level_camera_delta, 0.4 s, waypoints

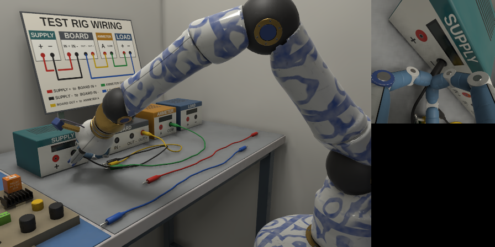R -274 279 767, -56 63 55, 40 -38 84, 1, tips 0 -10 133, 4 2 130, -10 4 133. Base. Camera 323, 0 25 97, 100 0 0

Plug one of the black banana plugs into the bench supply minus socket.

R489501509500500500499t500510494i492495494m514493491 B500500500
